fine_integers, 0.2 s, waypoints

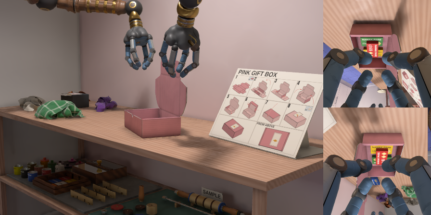R 712 -352 266, 9 40 -91, -54 79 29, 32, tips 0 -26 179, 25 0 179, 0 26 178, -26 0 178. L 805 48 266, -9 -40 -91, 83 47 -29, 32, tips 0 26 179, 25 0 178, 0 -26 179, -25 0 179. Base. Camera -233 -1665 373, 55 82 -15, 83 -56 0
71178,-35177,26559,-7959,27791,5379,3181,0,-2587,17866,2528,-28,17865,-17,2554,17848,-2572,6,17847,80505,4821,26605,14382,25949,-6093,3232,0,2595,17865,2546,-21,17847,0,-2598,17881,-2530,-7,17895,0,0,0

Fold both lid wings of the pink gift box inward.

72777,-34840,26060,-7708,27836,5364,3163,0,-2532,17890,2536,-28,17862,-17,2564,17845,-2581,3,17844,81809,3804,26130,14384,25950,-6097,3173,0,2598,17862,2538,-20,17850,-2,-2586,17884,-2560,-8,17909,1,12,-1
